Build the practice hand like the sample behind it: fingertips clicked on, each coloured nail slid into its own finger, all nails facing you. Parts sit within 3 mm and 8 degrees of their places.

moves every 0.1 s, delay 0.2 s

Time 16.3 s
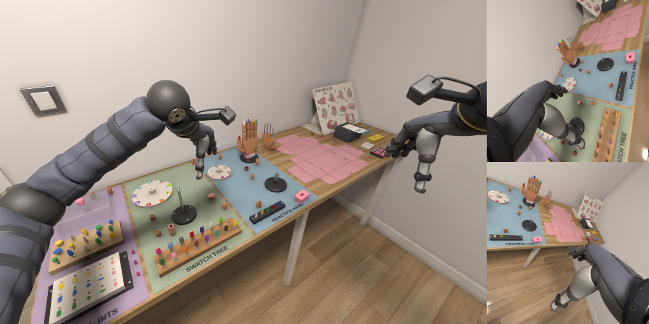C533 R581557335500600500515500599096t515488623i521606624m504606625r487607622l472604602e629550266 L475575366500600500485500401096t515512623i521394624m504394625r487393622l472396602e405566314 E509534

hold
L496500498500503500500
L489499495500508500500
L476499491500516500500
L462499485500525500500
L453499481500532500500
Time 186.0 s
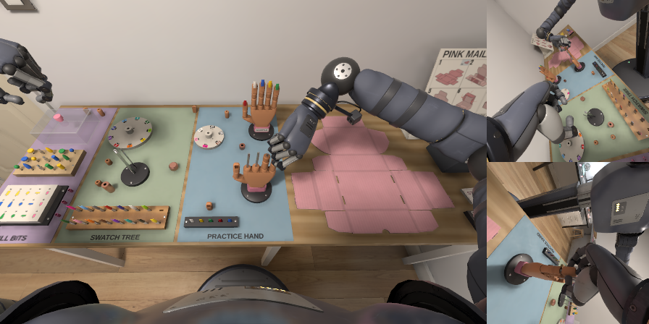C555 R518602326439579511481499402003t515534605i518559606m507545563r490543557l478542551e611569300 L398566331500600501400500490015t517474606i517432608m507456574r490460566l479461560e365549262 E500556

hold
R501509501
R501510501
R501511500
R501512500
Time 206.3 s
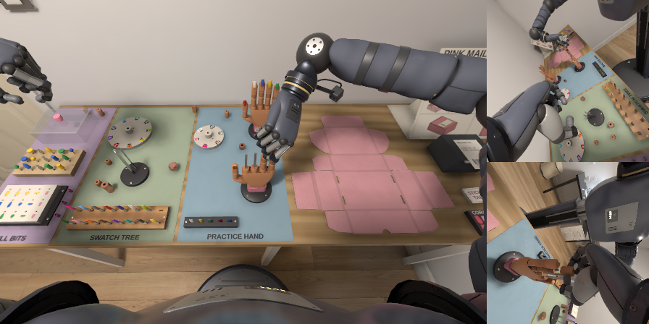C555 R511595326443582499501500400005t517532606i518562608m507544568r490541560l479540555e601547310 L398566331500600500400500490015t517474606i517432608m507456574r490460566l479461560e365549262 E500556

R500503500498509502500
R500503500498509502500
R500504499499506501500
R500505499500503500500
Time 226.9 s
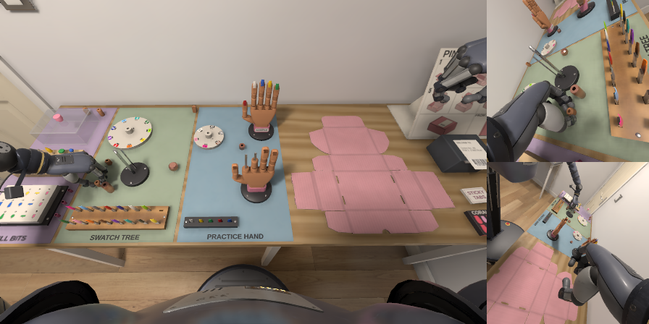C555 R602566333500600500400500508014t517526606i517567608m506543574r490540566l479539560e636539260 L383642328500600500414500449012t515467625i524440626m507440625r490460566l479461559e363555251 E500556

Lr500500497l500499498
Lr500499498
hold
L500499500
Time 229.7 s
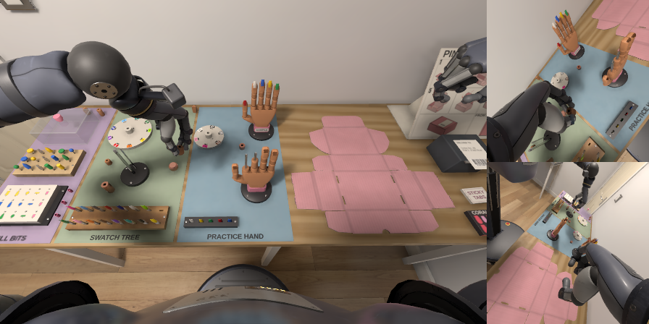C555 R602566333500600500400500508014t517526606i517567608m506543574r490540566l479539560e636539260 L466593326498597474468475409011t515466624i524441625m507441625r490459559l479460554e381547292 E500556

L563491496511486501500e575487543
L558492496510487500500e576486531
L544495497508490500500
L529499498505493500500
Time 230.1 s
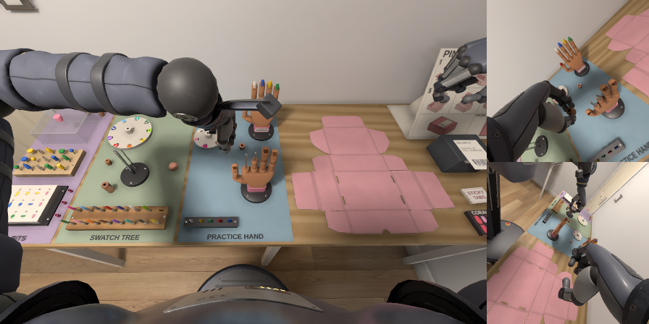C555 R602566333500600500400500508014t517526606i517567608m506543574r490540566l479539560e636540260 L497589325500600493492493401011t516466624i524441626m507441625r490459559l478460553e418540317 E500556

L514503499503496500500
L503506500
L499506500
L499504500
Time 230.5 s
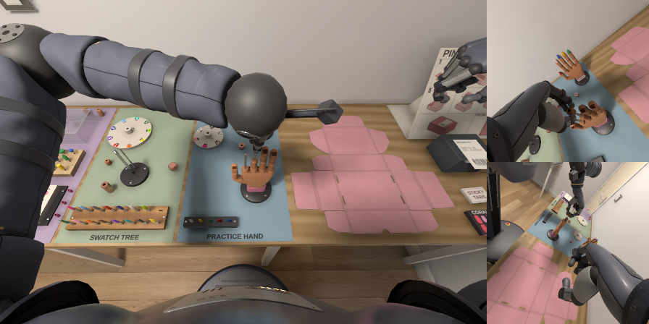C555 R602566333500600500400500508014t517526606i517567608m506543574r490540566l479539560e636539260 L508589325500600500502500400011t516466624i524441626m507441625r490459559l478460553e430539320 E500556

hold
hold
hold
hold
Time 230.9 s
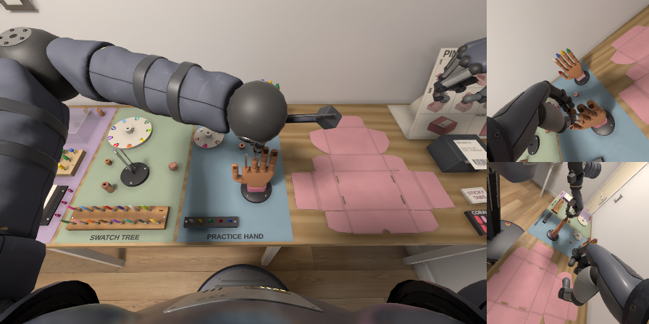C555 R602566333500600500400500508014t517526606i517567608m506543574r490540566l479539560e636539260 L508590325500600500501500400011t516466624i524441626m507441625r490459559l478460553e429540320 E500556

hold
L499503499501500499500
L498507499502500499500
L498508500
L499509500
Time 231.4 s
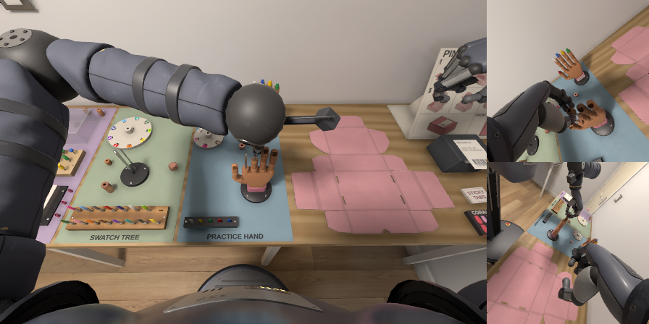C555 R602566333500600500400500508014t517526606i517567608m506543574r490540566l479539560e636539260 L507591325501600501501501400011t516466624i524441626m507441625r490459559l478460553e429540320 E500556

L500513500
L500516499
L500514500t500495499m500501500
L500510500
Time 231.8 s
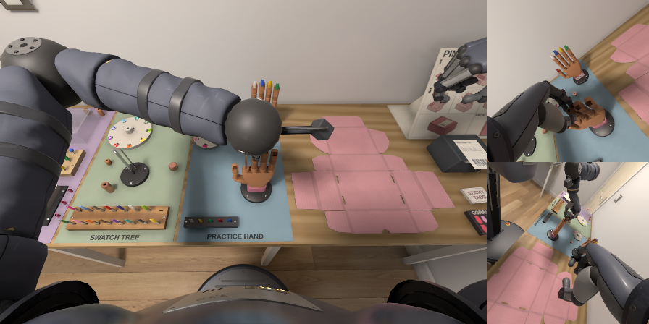C555 R602566333500600500400500508014t517526606i517567608m506543574r490540566l479539560e636539260 L507596325501600502501502400011t516466624i524441626m507441625r490459559l478460553e429543320 E500556

L500505500
hold
hold
Lt500496499i500503499
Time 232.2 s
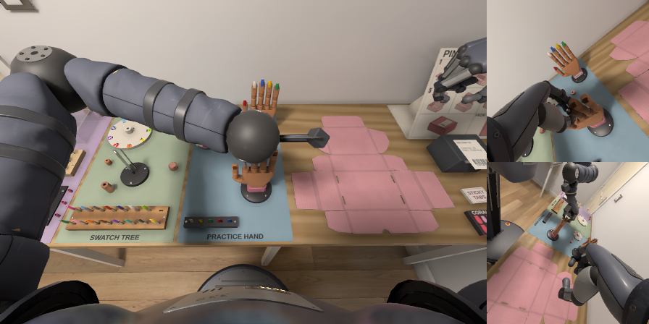C555 R602566333500600500400500508014t517526606i517567608m506543574r490540566l479539560e636539260 L507600325501600502501502400011t515466624i524441625m507441625r490459559l478460553e429546320 E500556

Lt500499500i500501500m500501500
L499500500t500501500i500499500m500499500
Lt500502500i500498500m500498500
Lt500503500i500496500m500496500
Lt500504500i500496500m500495500
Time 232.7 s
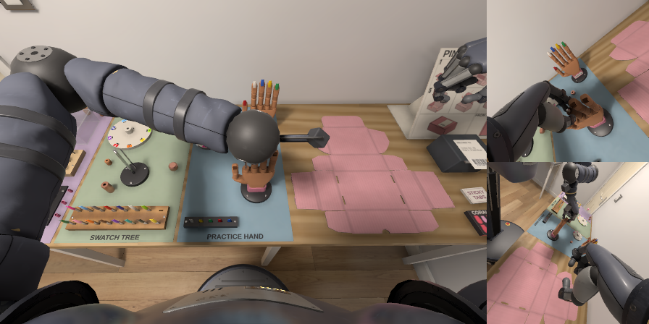C555 R602566333500600500400500508014t517526606i517567608m506543574r490540566l479539560e636539260 L507600325501600502501502400012t515467624i524440626m507440625r490459559l478460553e429546320 E500556

Li500496500r500500501l500500501
Lr500500502l500500503
L500499499r500500504
L500495499l500500503
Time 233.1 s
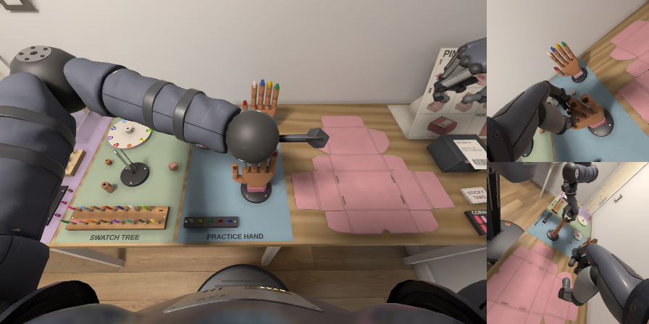C555 R602566333500600500400500508014t517526606i517567608m506543574r490540566l479539560e636539260 L507600325501600502501502400021t515471624i524436626m507435625r490459559l478460553e429546320 E500556

L500488500
L500476500r500500502l500500502e498482499
L500465500r500500502l501500501e498476498
L500463500l501500501e499466495
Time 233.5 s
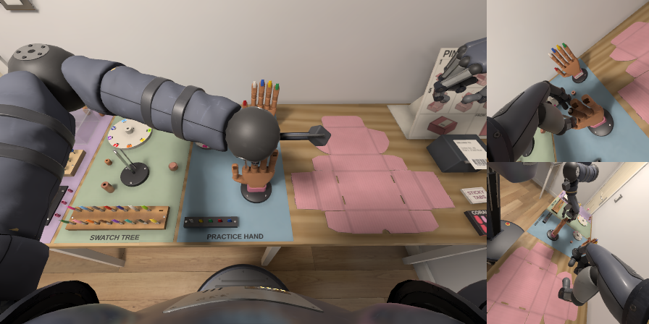C555 R602566333500600500400500508014t517526606i517567608m506543574r490540566l479539560e636539260 L507597325501600502501502400022t515472624i524435626m507435625r490459563l478460557e429542320 E500556

L500467500r500501501e498466494
L500475500r500501501l500501501
L500484500
L499486500
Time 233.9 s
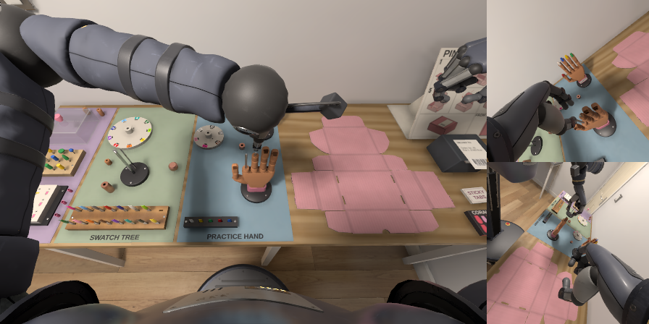C555 R602566333500600500400500508014t517526606i517567608m506543574r490540566l479539560e636539260 L507583325501600502501502400022t515472624i524435626m507435625r490459565l478460558e428532318 E500556

L499482500l501500501
L500482500e499486496
L501486500e499484495
L500492500
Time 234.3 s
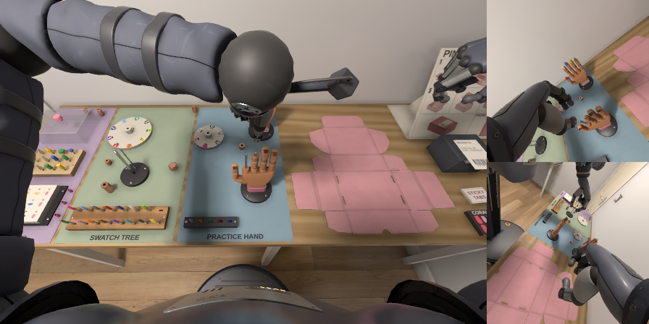C555 R602566333500600500400500508014t517526606i517567608m506543574r490540566l479539560e636539260 L507575325501600502501502400022t515472624i524435626m507435625r490460566l478461559e428528317 E500556

hold
hold
hold
hold
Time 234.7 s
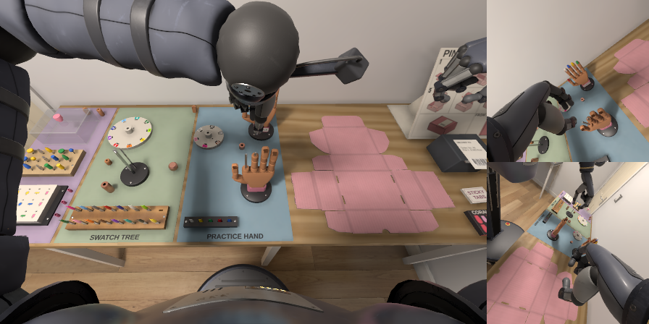C555 R602566333500600500400500508014t517526606i517567608m506543574r490540566l479539560e636539260 L507571325501600502501502400022t515472624i524435626m507435625r490460566l479461560e428523316 E500556

B500500495
B500500486
B500500476
B500500467
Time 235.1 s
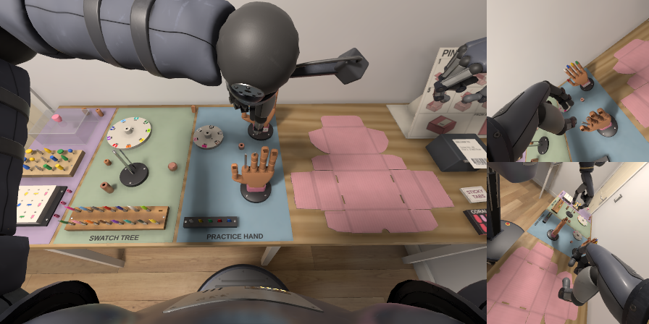C555 R602566333500600500400500508014t517526606i517567608m506543574r490540566l479539560e637539260 L507571325501600502501502400022t515472624i524435626m507435625r490460566l479461560e428523316 E500556

R502500499 L502500499 B500500458
B500500449
B500500442
R500500499 B500500436
